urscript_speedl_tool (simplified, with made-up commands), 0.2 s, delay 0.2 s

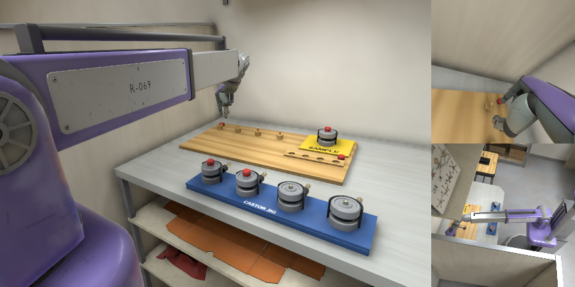R 12 283 981, 0 100 -1, -36 1 93, 13, tips 15 25 122, 15 70 123, 6 36 87, -9 31 78, -18 32 70. Base. Camera 365, -3 39 92, 100 7 0

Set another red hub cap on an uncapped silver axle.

speedl(in_tool([-0.010, 0.052, 0.017, -0.01, 0.00, 0.12]), a=5)
rq_move(219)
set_thumb([0.000, 0.000, 0.000])
set_index([0.000, 0.000, 0.000])
set_middle([0.000, 0.000, 0.000])
set_ring([0.000, 0.000, 0.000])
set_little([0.000, 0.000, 0.000])
set_base([0.000, 0.000, 0.00])
